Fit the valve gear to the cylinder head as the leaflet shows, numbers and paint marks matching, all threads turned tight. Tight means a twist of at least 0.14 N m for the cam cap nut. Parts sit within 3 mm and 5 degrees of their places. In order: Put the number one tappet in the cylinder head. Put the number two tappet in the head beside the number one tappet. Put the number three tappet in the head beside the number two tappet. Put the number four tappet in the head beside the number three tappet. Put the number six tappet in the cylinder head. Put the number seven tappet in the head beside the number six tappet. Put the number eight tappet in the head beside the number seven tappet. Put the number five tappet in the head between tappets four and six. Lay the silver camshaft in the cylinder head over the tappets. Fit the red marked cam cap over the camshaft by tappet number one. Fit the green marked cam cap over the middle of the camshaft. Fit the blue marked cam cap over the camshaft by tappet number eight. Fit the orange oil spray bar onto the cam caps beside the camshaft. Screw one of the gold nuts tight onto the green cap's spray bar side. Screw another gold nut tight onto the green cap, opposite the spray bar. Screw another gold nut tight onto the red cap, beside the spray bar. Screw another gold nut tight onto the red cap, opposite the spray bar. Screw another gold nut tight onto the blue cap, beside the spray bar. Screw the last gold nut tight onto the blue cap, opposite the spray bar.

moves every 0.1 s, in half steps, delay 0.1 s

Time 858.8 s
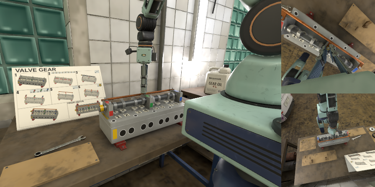C516 R501535413500600500524500597013e533404358

R501502498501616498500
R501502498501616498500
R501502498498616499500
R501502498497614501500
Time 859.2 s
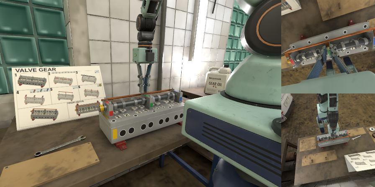C516 R501535413500600501590500544013e527405354

R501502498500616500500e468512478
R499502497501616498500
R499502497498616499500
R499502497498614499500
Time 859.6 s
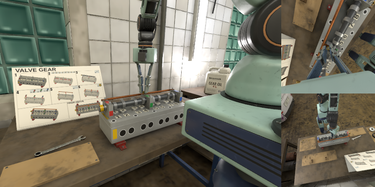C516 R501535413500600500591500459013e520407350

R499502497500616500500
R499502497501614498500e459522474
R498502499498616499500
R498502499498616499500
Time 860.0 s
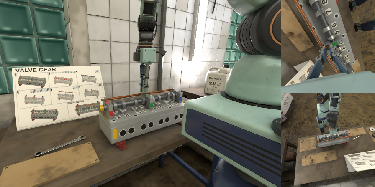C516 R501535413500600500528500404013e513410345

R498502499500606500510
R498502499501566498506
R500502500501524498500
hold
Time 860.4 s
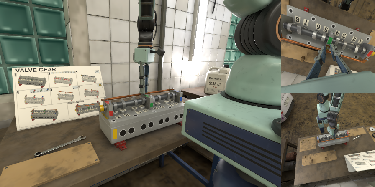C516 R501536413500600500457500410021e506415341

hold
hold
R500500500500450500500
R500500500500402500500e529480518
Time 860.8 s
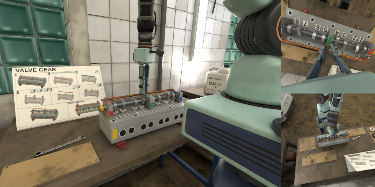C516 R501536413500600500460500408019e506415341

R502498501500386500500
R500500500500386500500
R500500500500384500500
R500498500500384500500
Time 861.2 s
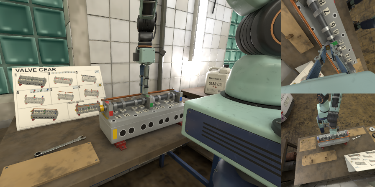C516 R501536413500600500543500410019e513410346

R500498500499384502500
R500500500499386502500
R500500500500386500500e525490517
R500500500500384500500
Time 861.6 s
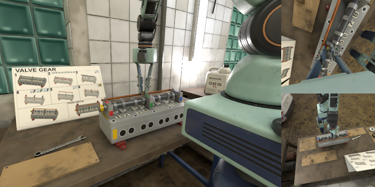C516 R501536413500600500597500475019e522407351

R500500500500384500500
R502500501500386500500
R500500500500384500500
R498500499500384500500
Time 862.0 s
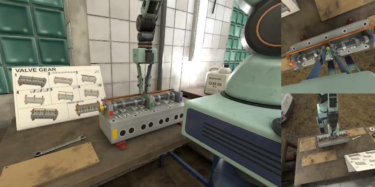C516 R501536413500600500581500558019e527405355

R500498500500386500500
R500498500500384500500e519496512
R500500500500386500500
R500500500500384500500
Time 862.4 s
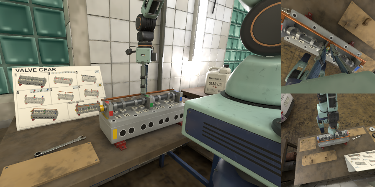C516 R501536413500600500507500600019e532404358

R502500501500384500500
R502500501499386502500
R500500500500386500500
R500500500500384500500
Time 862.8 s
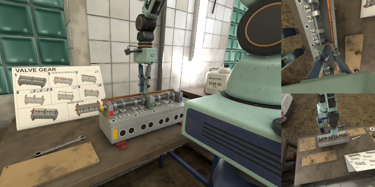C516 R501536413500600500429500570019e537403362

R500500500500386500500
R500500500500392500489e515500511
R500500500500434500500
R499500497500476500500
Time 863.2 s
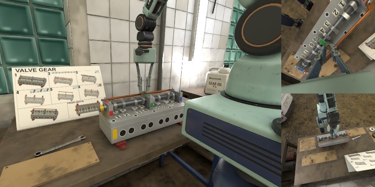C516 R501536413500600500400500497017e541403365

R500500500
hold
hold
R500500500500508500500
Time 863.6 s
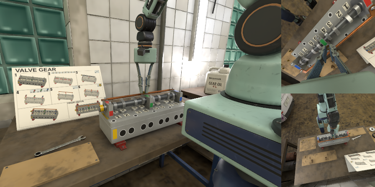C516 R501536413500600500400500493013e542403365

R500500500500548500500
R500500500500592500500
R500500500500612500500
R500500500500616500500
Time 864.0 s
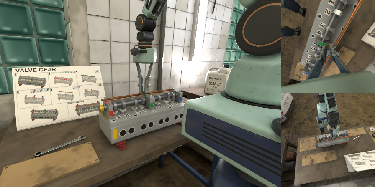C516 R501536413500600500407500538013e540403364

R500500500500616500500
R500500500500616500500
R500500500500616500500e473502482
R500500500500616500500
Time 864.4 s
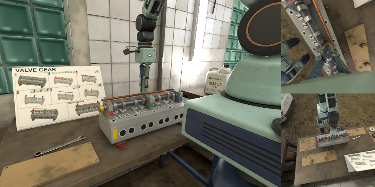C516 R501536413500600500471500596013e536403361

R500500500500614500500
R500500500498614499500
R501500498498616499500
R501502498500616500500
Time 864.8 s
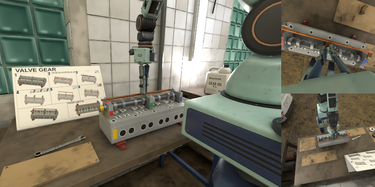C516 R501536413500600500545500590013e531404357

R501502498500616500500e472508480
R501502498498614499500
R501502498498614499500
R499502497500616500500
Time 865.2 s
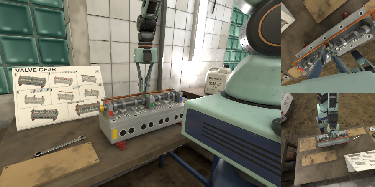C516 R501536413500600500599500514013e525405353

R499502497501616498500
R499502497498616499500e462516478
R499502497498616499500
R499502497500614500500
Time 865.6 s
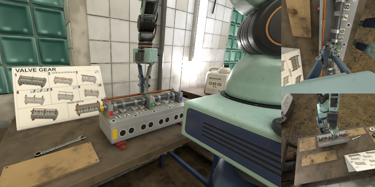C516 R501536413500600500574500432013e519408349

R499502497500616500500
R498502499498616499500
R498502499498616499500
R498502499501606498510e459530474
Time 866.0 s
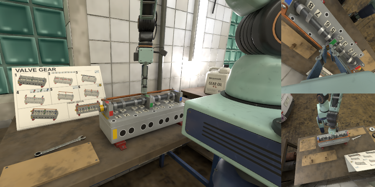C516 R501536413500600500496500400013e511412344

R498502499501568498506
hold
hold
R502500501500492500500
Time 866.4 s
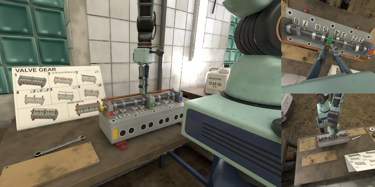C516 R501536413500600500456500410019e506416341

R500500500500452500500
R500500500500408500500
R502500501500388500500
R500500500500384500500
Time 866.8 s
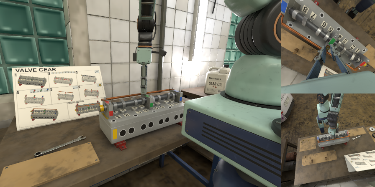C516 R501536413500600500501500400019e509413343

R500498500499384502500e535480521
R500498500499386502500
R500500500500384500500
R500500500500386500500
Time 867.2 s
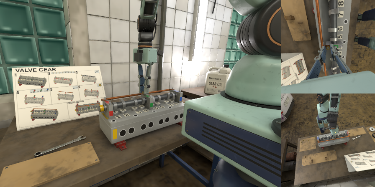C516 R501536413500600500570500429019e517409348

R500500500500384500500
R500500500500384500500
R500500500500384500500
R500498500499386502500
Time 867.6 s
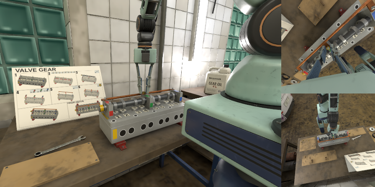C516 R501536413501600500598499519019e524406353

R500498500499386502500
R500500500500386500500e520494515
R500500500500384500500
R500500500500384500500
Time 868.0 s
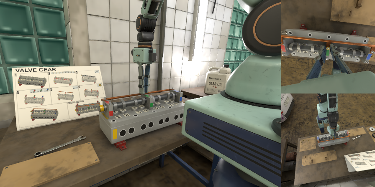C516 R501536413500600500550500587019e530404357

R502500501500384500500
R500500500500384500500
R500500500500384500500
R500500500500384500500e517498511
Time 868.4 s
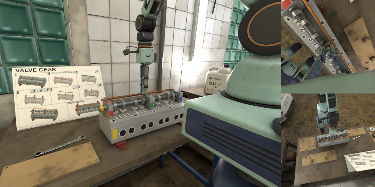C516 R501536413500600500465500594019e535404360

R500500500499386502500
R500500500499384502500
R502500501500386500500
R500500500500392500489
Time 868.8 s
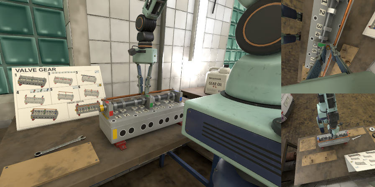C516 R501536413500600500406500534019e539403364

R498500499500432500500
R500500500500476500500
hold
hold
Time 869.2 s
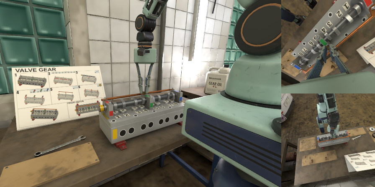C516 R501536413500600500400500492013e542404366

hold
R500500500500550500500
R500500500500598500500
R500500500500614500500
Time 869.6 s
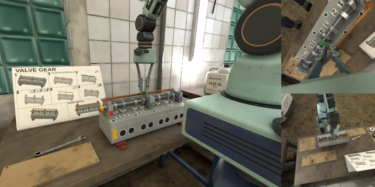C516 R501536413500600500402500518013e541404365

R500500500500616500500e474500479
R500500500500614500500
R500500500501614498500
R500500500501614498500
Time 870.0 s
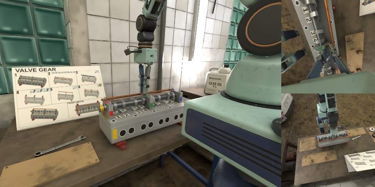C516 R501536413500600500450500587013e537404361

R500500500500616500500
R500500500500616500500
R500500500500614500500
R500500500500616500500e473506482
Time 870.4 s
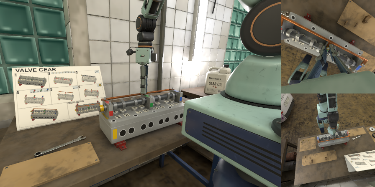C516 R501536413500600500534500594013e532404358

R500500500500616500500
R500500500500616500500
R500500500500616500500
R500500500500614500500
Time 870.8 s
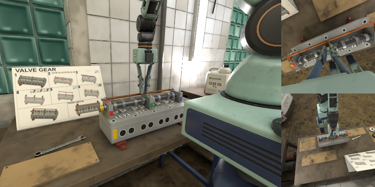C516 R501536413500600500594500533013e527405354

R500500500498614499500e467512480
R500500500500616500500
R500502500500616500500
R500502500500614500500
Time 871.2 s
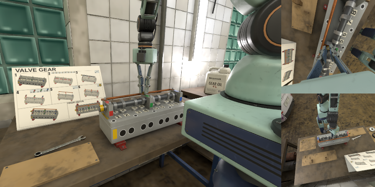C516 R501536413500600500586500449013e520407350

R500502500500614500500
R498502499501614498500e457522474
R498502499499616497500
R500502500498616499500
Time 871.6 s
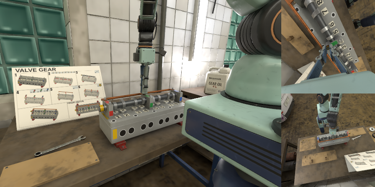C516 R501536413500600500517500401013e513411346

R500502500500608500510
R498502499501568498506
hold
R502500501500502500500
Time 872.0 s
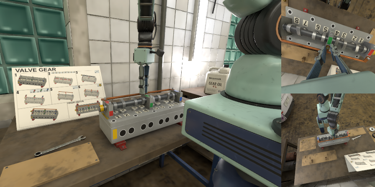C516 R501536413500600500457500410018e506415342

R503500499500492500500
R501500498500452500500
R500500500500408500500e528482516
R502500501500388500500
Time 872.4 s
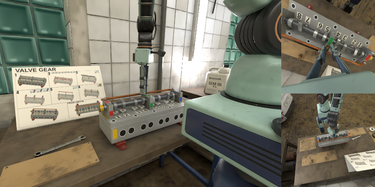C516 R501536413500600500479500402019e507414342

R500500500500382500500
R500498500500384500500
R500498500499384502500
R500500500499384502500
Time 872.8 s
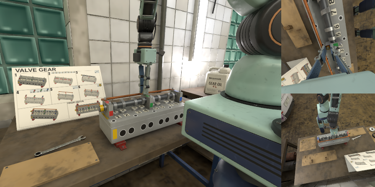C516 R501536413501600500561500421019e515410347

R500500500500384500500e529486518
R500500500502384501500
R500500500500384500500
R500500500500384500500
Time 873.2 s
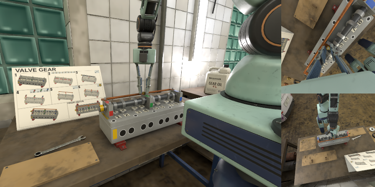C516 R501536413500600500599500486019e522406352

R499498502499384502500
R500498500500386500500
R500500500500386500500e519496512
R500500500500384500500
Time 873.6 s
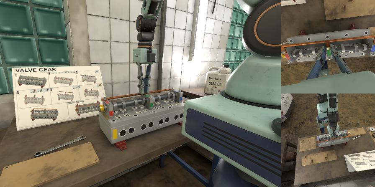C516 R501536413500600500575500567019e529405356

R500500500500384500500
R500500500500386500500
R500500500500386500500
R500500500500384500500
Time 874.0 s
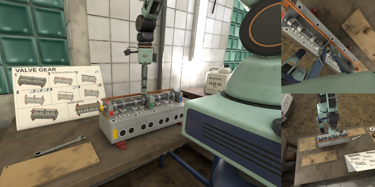C516 R501536413500600500486500599019e533404359

R500500500500384500500
R500500500500384500500
R500500500500384500500
R500500500500384500500e516500513
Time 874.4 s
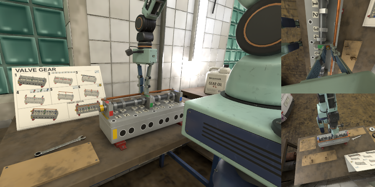C516 R501536413500600500415500553019e538404363

R500500500500394500481
R500500500500432500500
hold
hold
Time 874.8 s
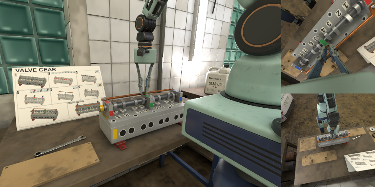C516 R501536413500600500400500493013e542404366

R500500500500508500500
R500500500500546500500
R500500500499586502500
R500500500500606500500
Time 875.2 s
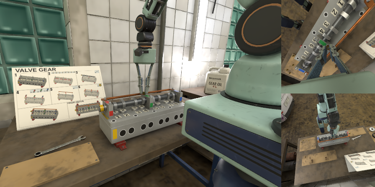C516 R501536413500600500401500516012e541404365

R500500500500610500500
R500500500500608500500
R500500500500608500500e475502483
R500500500500610500500
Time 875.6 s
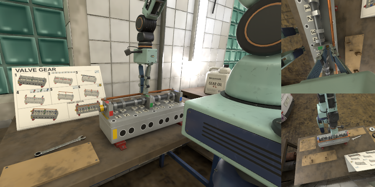C516 R501536413500600500444500583012e537404362

R498500499500610500500
R498500499498608499500
R498500499498608499500
R500500500500608500500
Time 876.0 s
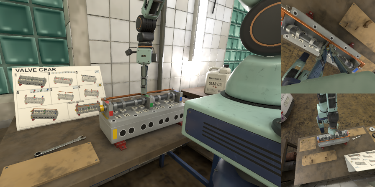C516 R501536413500600500524500597012e532404359

R500500500500608500500
R500500500500610500500e472506480
R498500499500610500500
R498500499500610500500
